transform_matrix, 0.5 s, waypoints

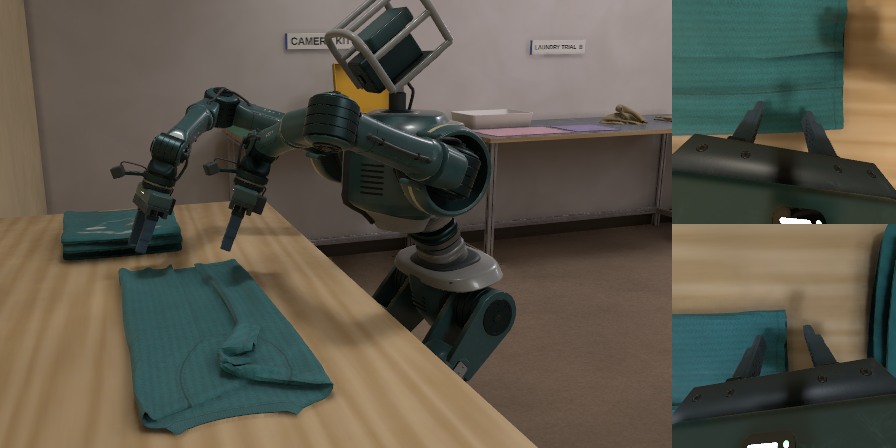R 574 -162 874, 37 -5 -93, 1 -100 6, 53. L 421 -28 887, 38 -6 -92, -36 -93 -9, 53. Base. Camera 874 1318 1269, -45 -86 -24, -88 47 -1
right matrix: 0.929 0.015 0.369 0.574 0.035 -0.998 -0.047 -0.162 0.368 0.057 -0.928 0.874; gripper: 0.053
left matrix: 0.851 -0.358 0.383 0.421 -0.364 -0.929 -0.059 -0.028 0.377 -0.089 -0.922 0.887; gripper: 0.053
base: 0.000 0.000 0.000

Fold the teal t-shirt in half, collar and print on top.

right matrix: 0.892 -0.166 0.420 0.573 -0.155 -0.986 -0.060 -0.152 0.424 -0.012 -0.906 0.847; gripper: 0.050
left matrix: 0.892 -0.176 0.416 0.398 -0.164 -0.984 -0.064 -0.122 0.421 -0.011 -0.907 0.846; gripper: 0.050
